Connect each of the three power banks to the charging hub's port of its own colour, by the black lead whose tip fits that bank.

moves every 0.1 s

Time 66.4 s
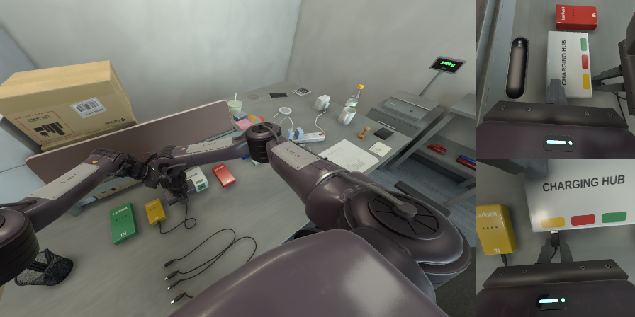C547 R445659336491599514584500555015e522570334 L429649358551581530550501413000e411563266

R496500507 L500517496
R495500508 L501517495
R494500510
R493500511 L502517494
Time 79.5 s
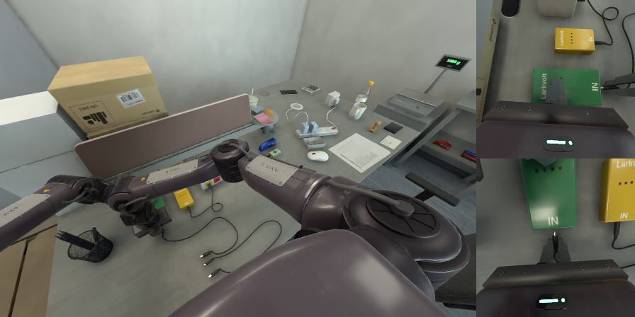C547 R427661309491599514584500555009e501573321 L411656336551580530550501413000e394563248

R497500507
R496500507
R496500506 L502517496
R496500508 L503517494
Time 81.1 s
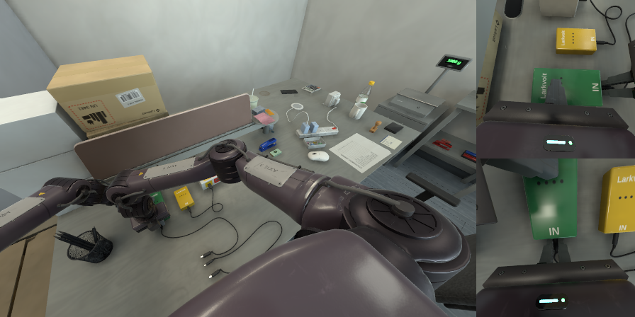C547 R426661311493599511583500555010e500572318 L412655335549581533551504414000e393563245

hold
L503504498500500501500
R501500499
R501499498499499501500 L502502498
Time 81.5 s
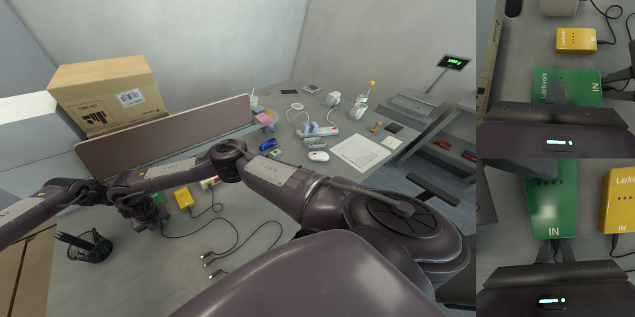C547 R426661311492599511583500556020e500572319 L412655335549581533551504414000e393563244

R502490496495495504500 L500490496498500502500
R503480494491491508500e522493521 L497475493497500504510
R507473494487487511500 L496461486496499506507e490471490
R511472495485484512503 L498461474495499507508e488467482
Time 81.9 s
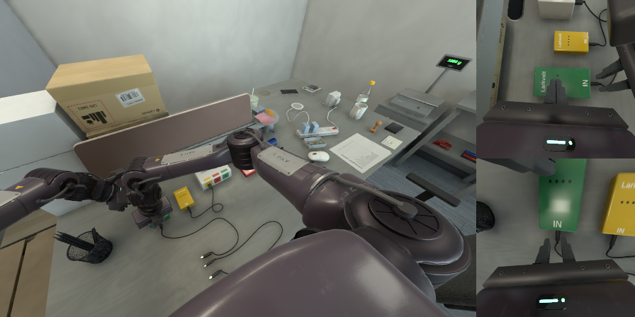C547 R428652309480598494572519566020e511570326 L410644330543585529551504414007e390555240

R517476501484484513500 L504477460495500507500
R522481507483484514506 L509495450495500506500
R526485512483483514500 L512503446495499506503
R529487514484483513506 L512503446495499506506
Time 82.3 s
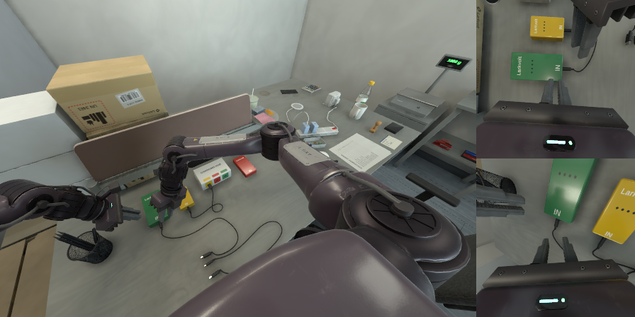C547 R437644313466587464547549573028e532571336 L414641309534591523552503415012e383548225

R529488515484484513500 L513504445495500506500
R528489514485485512500 L513504445495500506500e495496470
R522491510488488510500 L512504446495500506500e496495471
R515493506492492506500 L512504446495499506505
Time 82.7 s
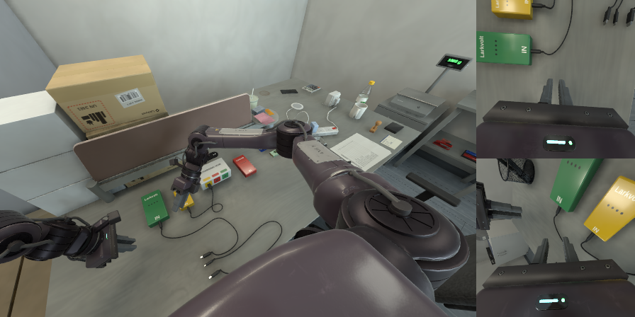C547 R447640318463571440523569568028e543571338 L419643285525595517553502415017e380547209

R507497502496496503500 L512504445495499506500
R502499501 L511505445495500506500
R501500499 L511509447495500506500
L511513451495500506500
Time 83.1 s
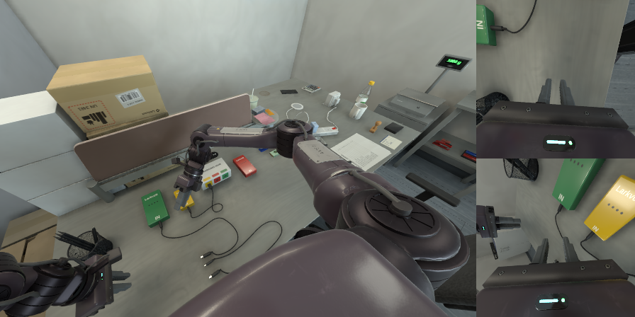C547 R448639319463569438520571567028e544571338 L424646261516598510553500415017e381549195

L509515463496500505500
L506514476498499503500
L503509488
L501502496499500501500
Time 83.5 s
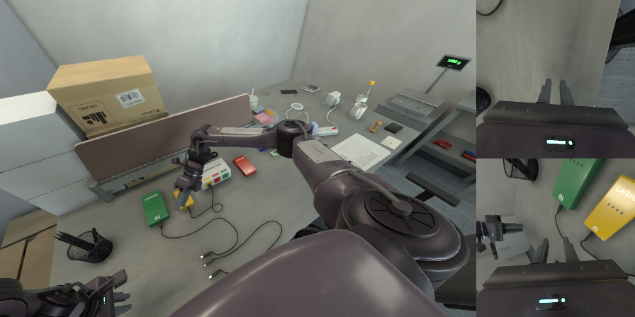C547 R448640319463569438520571567028e543571338 L426651252512599508554500416017e381551190

L501500499
hold
hold
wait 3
R502500498 L501500500
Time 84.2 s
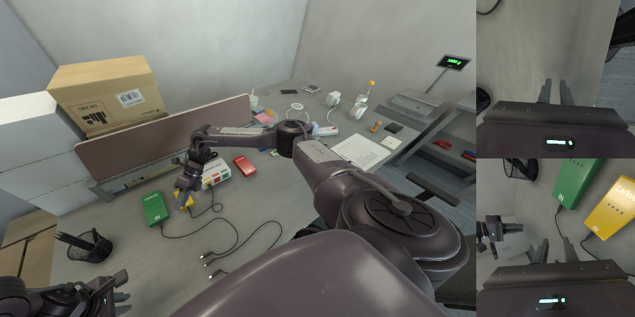C547 R448640319463569438520571567028e543571338 L426651252511599507554500416017e381551191

hold
R502499498
hold
hold
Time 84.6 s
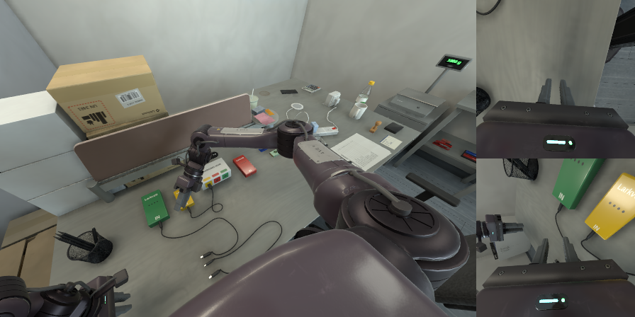C547 R449640318463569438520571567028e544571338 L426651252511599507554500416017e381551191

hold
B500495500
B500484500
B500471500
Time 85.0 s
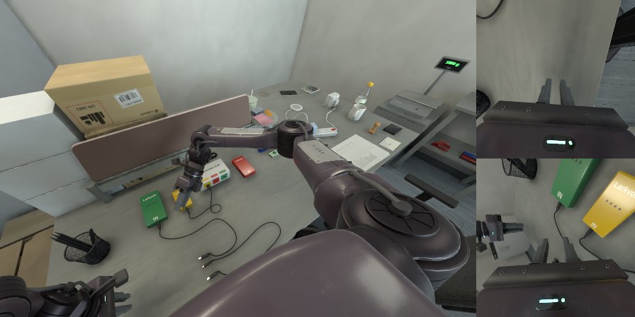C547 R450640319463570438521571568028e545571338 L427652253512599507554500416017e382551192

B500459500
B500449500
B500443500
B501439500
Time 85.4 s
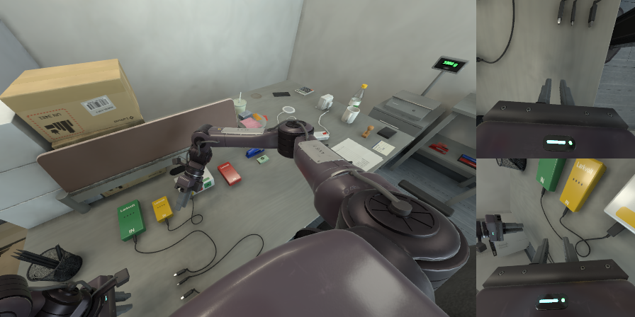C547 R449640319463569438520571567028e541571336 L426651253511599507554500416017e378551190

B501439500
L499500499 B500442501
B500447501
B500454500
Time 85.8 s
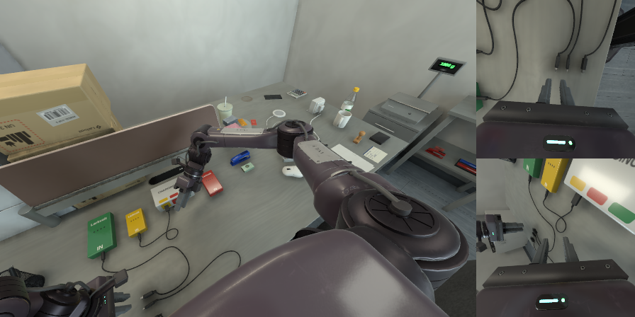C547 R448640318463569438520571567028e541571336 L425651252511599507554500416017e378551189

B500465500
B500477500
B500490500
hold
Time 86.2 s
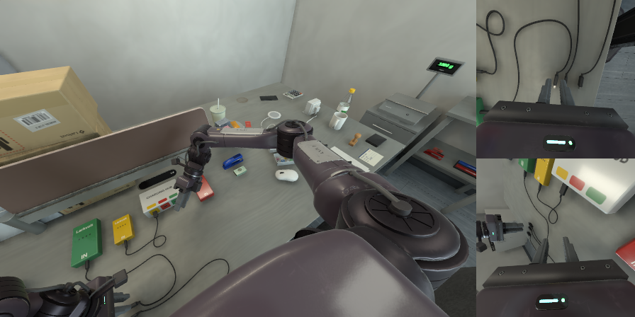C547 R448640318463569438520571567028e543571337 L425651252511599507554500416017e380551190

hold
hold
hold
hold
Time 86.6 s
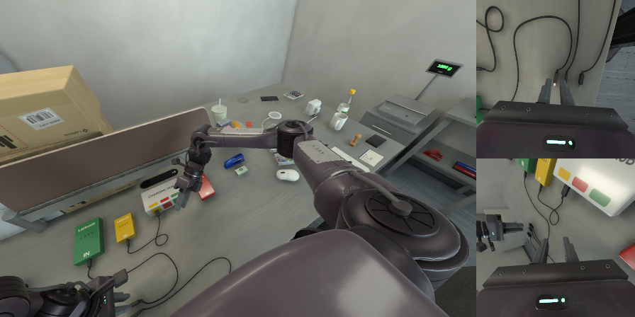C547 R449640318463569438520571567028e544571338 L425651253511599507554500416017e381551191

R502499500 B500500500
hold
hold
hold
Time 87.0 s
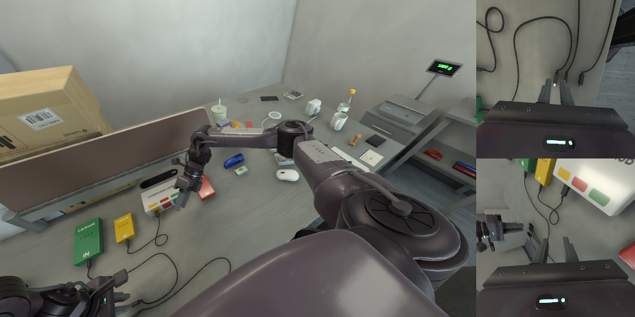C547 R449640318463569438520571567028e544571338 L425651253511599507554500416017e381551191

hold
hold
hold
L496509496500505500500
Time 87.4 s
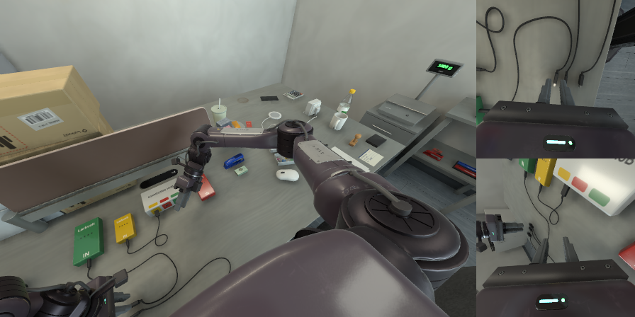C547 R448640318463569438520571567028e544571338 L425652252511599507553500415017e381551191

L491519493500509500500
L491521494501508500500
L495519496501505500500
L498517498e500509503
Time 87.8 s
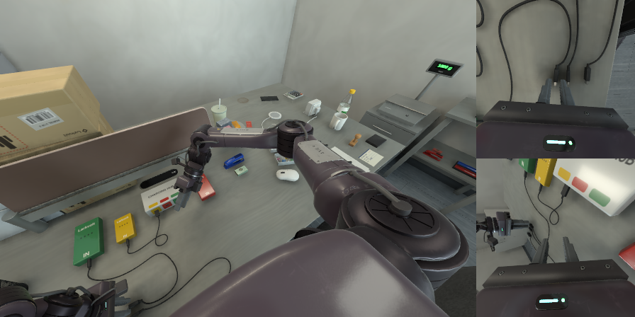C547 R449640318463569438520571567028e544571338 L422661250512599506544500410017e382554190

L500513500
L501507499
L501502499
hold
L501499500500500500483
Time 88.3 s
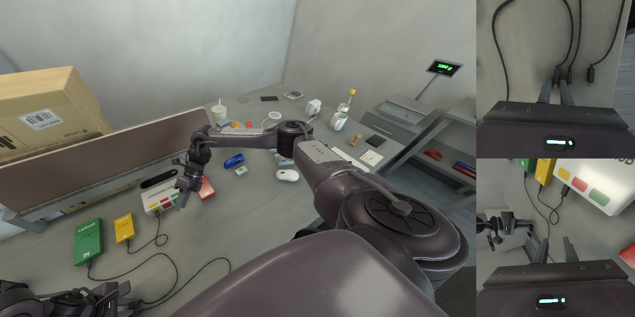C547 R449640318463569438520571567028e544572338 L422664250512599506544500410017e381556190

hold
hold
hold
hold
hold
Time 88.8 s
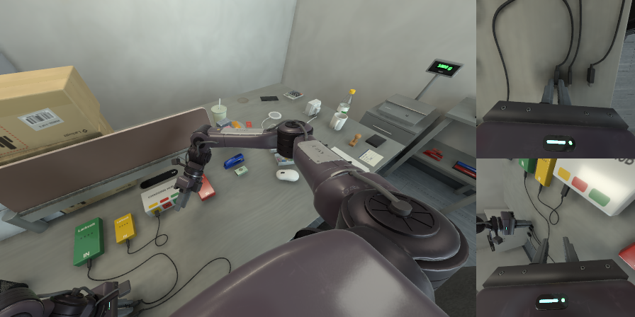C547 R449640318463569438520571567028e544571338 L422664250513599506544500410008e381556191

L501485502505505501500
L502472508511510501500
L506472521515513501500
L511478537517515501500
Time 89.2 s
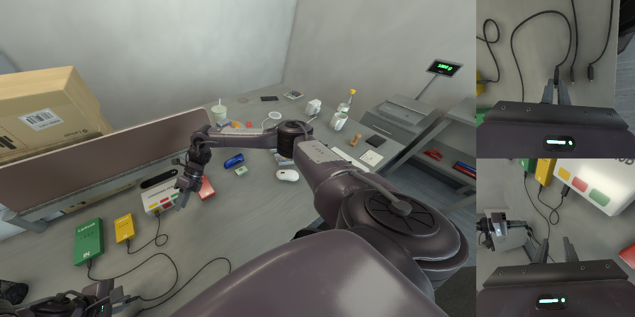C547 R449640318463569438520571568028e544572338 L423655255513597519532514406008e383554183

L514487548518516501500
L515495555518516501500
L516498556518516501500
L517497556518515501500e495506534
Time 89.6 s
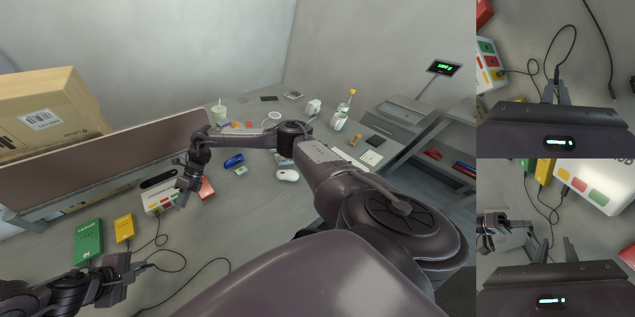C547 R448640318463569438520571567028e544571338 L429652278519590540508539408008e381556192

L517496554518515501500e497506535
L516496554518515502500e499509534
L516497552517515501500e501511534
R500501498 L515497548516513501500e502511531
